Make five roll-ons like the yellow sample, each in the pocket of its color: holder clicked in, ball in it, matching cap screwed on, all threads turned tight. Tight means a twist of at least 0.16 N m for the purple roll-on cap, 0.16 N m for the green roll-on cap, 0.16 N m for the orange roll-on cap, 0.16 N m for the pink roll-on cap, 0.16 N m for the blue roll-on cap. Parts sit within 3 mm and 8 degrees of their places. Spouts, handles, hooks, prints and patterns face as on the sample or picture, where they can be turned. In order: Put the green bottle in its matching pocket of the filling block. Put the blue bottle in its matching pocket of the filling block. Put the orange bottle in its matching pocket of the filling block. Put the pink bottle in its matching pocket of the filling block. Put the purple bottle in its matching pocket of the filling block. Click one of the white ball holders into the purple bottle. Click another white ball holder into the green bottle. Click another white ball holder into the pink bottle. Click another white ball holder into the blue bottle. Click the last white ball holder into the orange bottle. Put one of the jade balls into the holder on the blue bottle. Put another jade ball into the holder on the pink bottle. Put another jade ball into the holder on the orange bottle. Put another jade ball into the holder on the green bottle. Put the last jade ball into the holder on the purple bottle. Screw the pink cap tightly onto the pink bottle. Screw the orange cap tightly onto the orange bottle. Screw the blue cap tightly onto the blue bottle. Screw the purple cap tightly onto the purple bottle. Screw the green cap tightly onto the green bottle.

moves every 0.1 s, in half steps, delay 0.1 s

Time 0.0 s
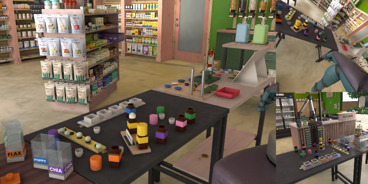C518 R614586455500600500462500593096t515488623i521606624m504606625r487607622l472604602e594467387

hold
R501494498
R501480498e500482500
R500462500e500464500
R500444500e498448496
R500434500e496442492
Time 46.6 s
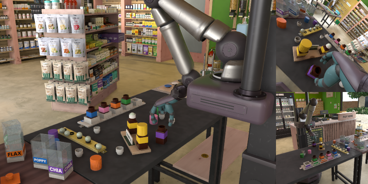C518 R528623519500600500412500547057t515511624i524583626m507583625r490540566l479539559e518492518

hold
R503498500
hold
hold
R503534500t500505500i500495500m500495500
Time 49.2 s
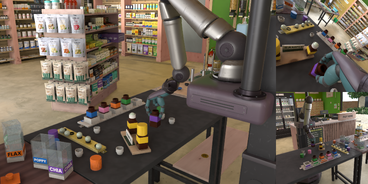C518 R521622545500600499414500551036t515520624i524571625m506571625r490541558l478541553e531484527

R470470635503506500500e548484529
R470478638501506498500r499502499e542500537
R468488637500508500500
R468494637
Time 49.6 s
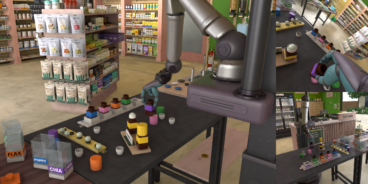C518 R515617566500600500416500554036t515520624i524571625m506571625r490542556l478542551e540481532

R468498637502506501500
R469500640502506501500
R467502638502508501500
R469502640503508500500e525558554
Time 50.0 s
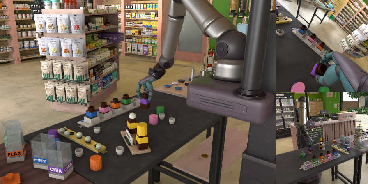C518 R509617588500600499418501557036t515520624i524571625m506571625r490543556l478542551e547485542

R469502640503508500500e491564536
R467502638503508500500
R467504638502506501500
R467506636502506501500
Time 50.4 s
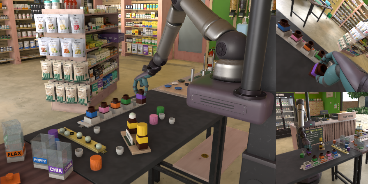C518 R504618611500600500420500560036t515520624i524571625m506571625r490543556l478542551e548495549

R468510631500506500500
R471514611500506500500
R476518586500506500500
R484516551
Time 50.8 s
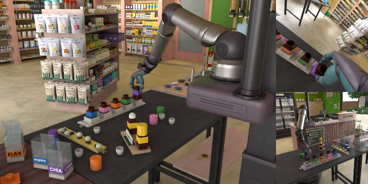C518 R499620633500600499422500563036t515520624i524571625m506571625r490543556l478542551e539512552

hold
hold
hold
hold
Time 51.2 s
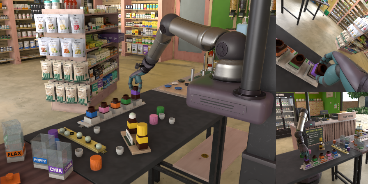C518 R496622639500600499423500564036t515520624i524571625m506571625r490543556l478542551e538521553

hold
hold
hold
R499496494
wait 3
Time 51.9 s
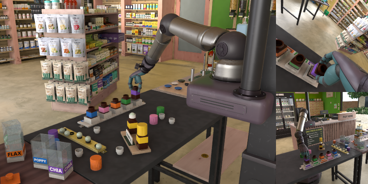C518 R496622639500600500423500564036t515520624i524571625m506571625r490543556l478542551e538521553

hold
R501508498
R503518500
R503534500
R503542500
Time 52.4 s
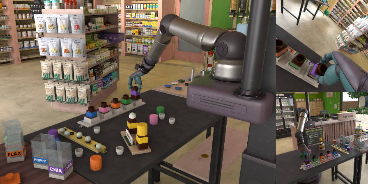C518 R496623639500600500423500564036t515520624i524571625m506571625r490543556l478542551e538522553

R501538498
R501530498
R501516498
hold
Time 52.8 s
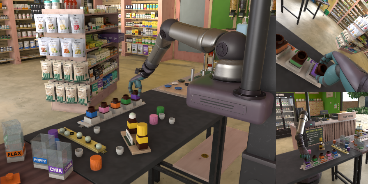C518 R496630639500600499423500564036t515520624i524571625m506571625r490543556l478542551e538527554

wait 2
Rt501517496i499491498m500492497
R503492497t500506499i500497499m500497499
R504462495500498500500t500499500i500501500m500501500e506468499
R506428489500494500500t500497500i500503500m500503500
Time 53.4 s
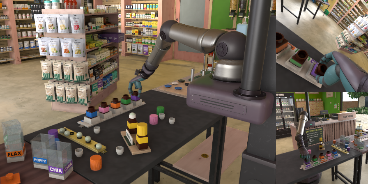C518 R496631639500600500423500564037t515520624i524571625m506571625r490543556l478542551e538528555

R516400477500490500500t500495500i500505500m500505500
R530396457500488500500t500495500i500507500m500507500r500498504l500499504
R549426431500484500500t500497500i500505500m500505500r500499504l500499503
R565464408500484500500m500502500r500498507l501498506
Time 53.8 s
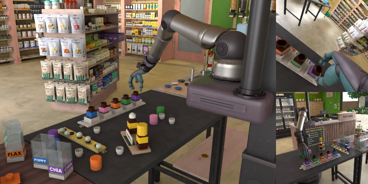C518 R498620638500600500421500562044t515516624i524575625m506575625r490543556l478542551e539514553

R573500392500484500500t500501500l501499503e563412492
R577520384500482500500r500500504l500500503e574430501
R577534384498482499500r500500502l500500502e579450508
R577544384498482499500r500500502l501499502e577466514
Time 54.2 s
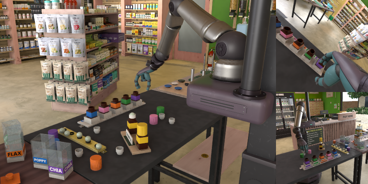C518 R509615622500600501416499554049t515515624i524579625m506579625r490541563l478540557e549498551

R575550386498482499500l501499502
R574552387500482500500r500500502
R574556390500482500500
R573558395500482500500
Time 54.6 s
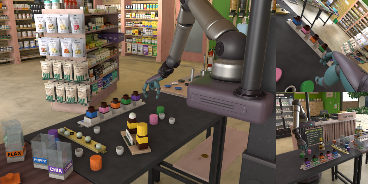C518 R521623604500600500411500546049t515515624i524579625m506579625r490541565l479539559e561494554

R561558410500482500500
R546554431500484500500
R528538456
R515520479500494500500
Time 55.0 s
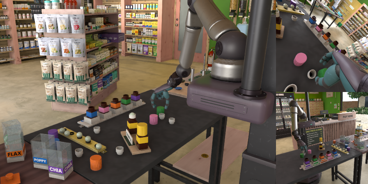C518 R532632589500600500407500537049t515515624i524579625m506579625r490541566l479539559e568497557

hold
hold
hold
R501518498t500506500i500494500m500494500
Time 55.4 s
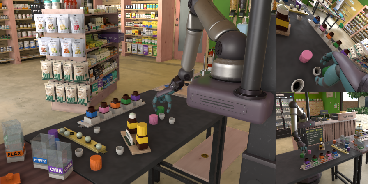C518 R534635586500600500406500534049t515515624i524579625m506579625r490541566l479539559e569498558

R501534498t500512500i500488500m500488500
R501538498t500512500i500488500m500488500
R501530498t500503500i500499500m500499500
R501516498t501507498i499497499m500497499r500500498l500501498
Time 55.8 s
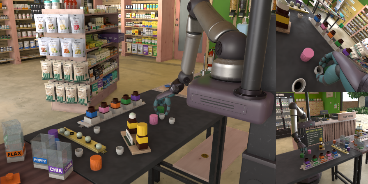C518 R534639587500600500406500534027t515526625i524568625m506568625r490541566l479539559e568502560

R501508498t500501500i500498500r500499500l500501500
R501502498t500506499i500495499m500495499r500500499l500500499
Rt500509498i499494499m500494499r500500497l501500497
Rt501511497i499495499r500500497l501500497
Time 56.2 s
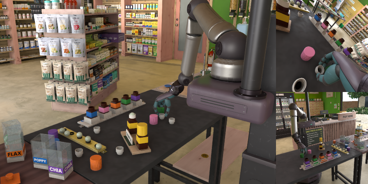C518 R534641587500600500406500534026t515526624i524567625m506567625r490540565l478540559e568504560

Rt501511497i499495499r500500497
R501494498r500500497l501501498
R499470502500504500500i499494499l500501498
R496438505500508500500t501509498m500495498r500500497l500500498
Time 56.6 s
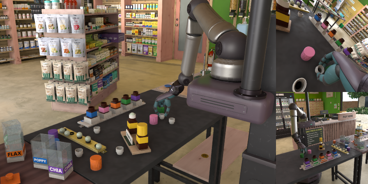C518 R534640587500600500406500534024t515528624i524567625m506567625r490540561l479540555e568504560

R489406514500512500500r500501497l500500498
R481392526500514500500t500505499i500496499m500496499l500501498
R463406552500516500500m500497499r500501498l500501498
R445430577500516500500t500506499r500501498
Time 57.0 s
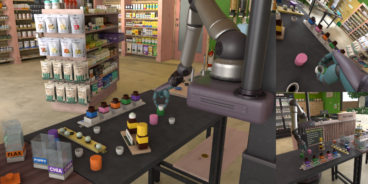C518 R532627590500600500409500540024t515527624i524566625m506566625r490541558l478541552e568494555

R432452596500516500500l500501499
R427464605500516500500
R425472607500516500500
R424476609500516500500
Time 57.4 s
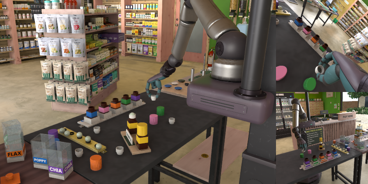C518 R521619605500600500412500548024t515527624i524566625m506566625r490542556l478542551e562491552

R421480609500516500500t501508498r500501500
R421484609502516501500t502509498
R421488609502518501500t502510498i499496499m500496499
R425494607502518501500t501511498i499495499r499501499e434592505
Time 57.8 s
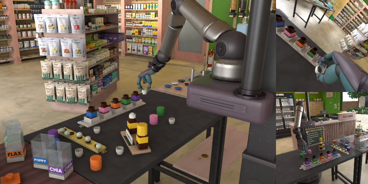C518 R510616621500600499416501555024t515527624i524566625m506566625r490542556l478542551e549499552

R434504591502518501500i499494499m500495499e448592507
R447512571500516500500
R467512543t500508498i499494499
R484508520t500506498i499496499m500497499
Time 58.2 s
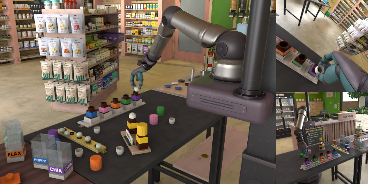C518 R498617637500600499422501563024t516528624i524566626m507566625r490543556l478542551e540513553

Rt500503499i499497499m500498499r500499501l501499501
Ri500498499r500499502l501499502
Rr500499503l501499503
R501498498503500500500t501506499
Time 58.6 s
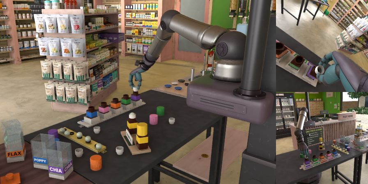C518 R497618639500600499423501564025t515526624i524566625m507566625r490542557l478541552e538517553

Rt501508498i499497499
Rt501509498i499496499m500497499r500500499l500500499
hold
Rr500501498l500500498
R501498498
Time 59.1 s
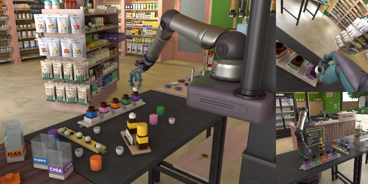C518 R497618639500600500423500564024t515527624i524567625m507566625r490542558l478541553e538517553

R502498501
R502502501
R502506501
R501512498
R501516498
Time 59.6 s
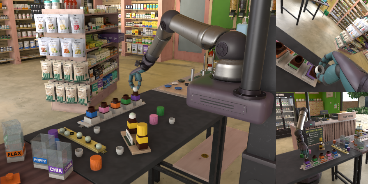C518 R497618639500600500423500564024t515527624i524567625m507566625r490543557l478541552e538517553

hold
R501508498
hold
hold
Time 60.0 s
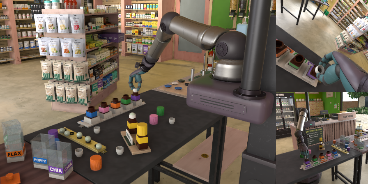C518 R497621639500600500423500564024t515527624i524567625m507566625r490543557l478541552e538519553

hold
R501510498t501511498i499494499m499495499
R501524498t502519495i499490498m499490497
R503534497t503528490i498486496m499486494
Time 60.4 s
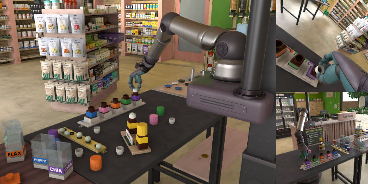C518 R497621640500600500423500564024t515527624i524567625m506566625r490543557l478541552e538520553

R503534497t503527491m500487495r500500499l500501500
R503528497t503529489i498486495m500488495l500501499
Rt503528490i498487496m500489496
Rt503530489i498486496m500488496
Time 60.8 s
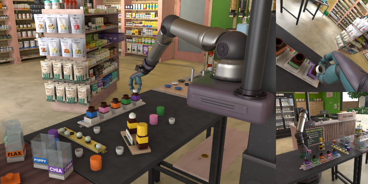C518 R497624640500600501423499564023t515527624i524565625m506564624r490543557l478542551e538522554

Ri498485496m500487495
hold
R501522496497500500500t503529489i497486495
Rt502528490i497487496m499488496
R502522494t502527491i497488496m499489496
R504518495t502521494i498491497m499492497
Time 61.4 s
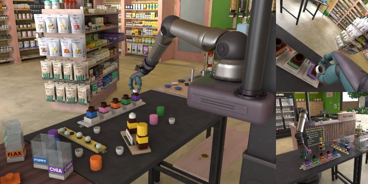C518 R496624640499600501423499564023t515526624i524565625m506563624r490543556l478542551e538523554

R504502495t501507498i500497499m500497499
R504486495t501499500i501501500m501501500
R504482495t500497500i501503500m501503500
R504476495t500495500i500505500m501505500
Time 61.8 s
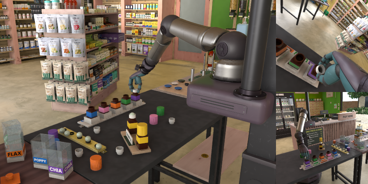C518 R496624640500600500423500564026t516524624i525566625m506565624r490543556l478542551e538522554

R506452489500504500500t500491500i499511500m500511500r500499502l501498502
R514430480500508500500t500493500i499508500m500510501r500498507l500499503e499428479
R532424454500512500500t500496500l501498506e508394471
R552436427500514500500t499500500r500499503l501499504e525376466
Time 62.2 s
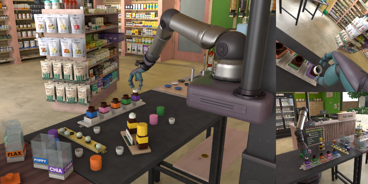C518 R498616638500600500425500566044t515517624i524576625m507576625r490541560l478540553e538516552

R568468401500514500500t500501500r500500502l500500502
R577496390500514500500r500500502l500500502
R572514393498514499500l501499502
R566520404498512499500r500500502l501499503
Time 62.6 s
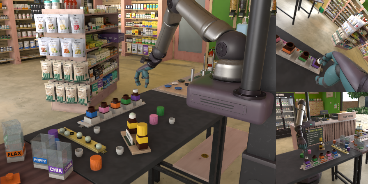C518 R508611624499600501431499572044t515517624i524576625m507577625r490541564l478540557e545496548

R560524407497510497500r500500502e549460496
R564530403497510497500e487470474
R568534395498512499500
R573536392501514498500
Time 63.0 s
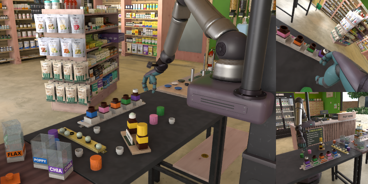C518 R518615609499600499436500576044t515517624i524576625m507577625r490541566l479539560e553488547

R579540391501516498500
R583542392501518498500
R583546392501518498500
R582552394501516498500
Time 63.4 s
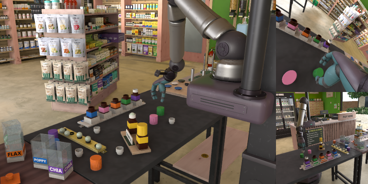C518 R530622591500600499442500582044t515517624i524576625m507577625r490541566l479539560e541488540

R578556396501516498500
R569556409500516500500e454564506
R554552428500516500500e458566507
R534538455e474550507
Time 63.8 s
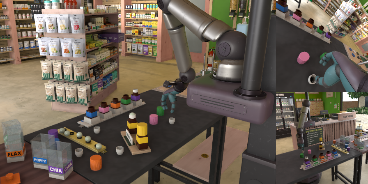C518 R542631575500600500450500587044t515517624i524576625m507577625r490541566l479539560e533495540

R517522476e486528504
Re496512502
R503502497500502500500
R501500498
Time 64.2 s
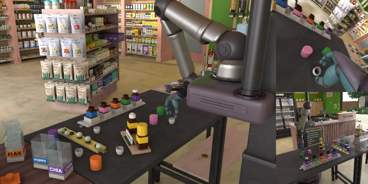C518 R545635571500600500453500588044t515517624i524576625m507577625r490541566l479539560e530502540

hold
hold
R501518498t500504500i500496500m500495500
R503534500t500501500i500498500m500498500
R503538500t500505500i500498500m500498500r500500499l500500499
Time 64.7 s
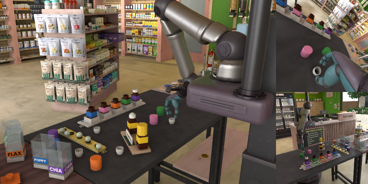C518 R545635571500600500454500589043t515518624i524575625m507576625r490541566l479539560e530502540

R503530500i500496500m500496500r500499500l500501500
Rt500504500m500495500
R501508498t500503500i500496500m500495500l500500501
Rt500504500i500496500m500495500
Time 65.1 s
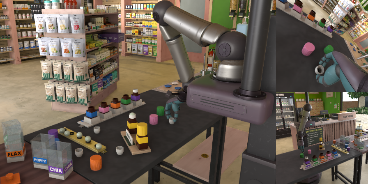C518 R545640571500600500454500589033t515522624i524571625m507571625r490540566l479539559e529508543

Ri500496500r500501500
Rt500504500
Rt500502499i500501500l500500499
R499496502t500506499i500499500m500497499r500500498l501500498
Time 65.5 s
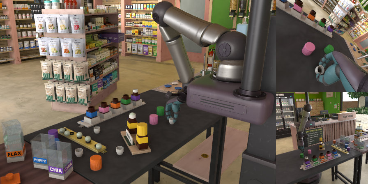C518 R545641571500600500454500589027t515525624i524567625m507567625r490540566l478539560e529508543

R487476513500498500500t501510498i499496499m499495498r500500497l501500497
R467454527500496500500
R442438548500494500500t500510498i499494499m500493498r500500497l501500497
R420434566500492500500r500500497
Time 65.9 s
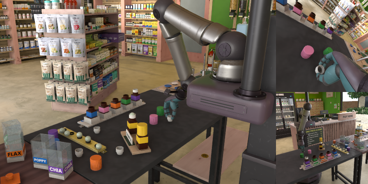C518 R542637574500600500453500588025t516527624i523567625m506566625r490540564l479539557e529505541

R404436579500492500500l501501498
R396440586500492500500t500510498r500500497l500500498
R393444590502492501500
R391448592502492501500t500509498i500497499m499495498r500501497l500500498
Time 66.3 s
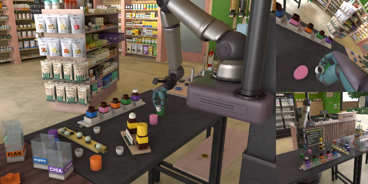C518 R527627586500600499449501586024t515527624i523566625m507565625r490540560l479539554e532494537

R391452592502492501500t500508498m499496499r500501497l500501498
R390456591500492500500t500506499i500498500
R391460592500492500500m500497499r499501499l500501499
R390464593500492500500r499502499l500501500
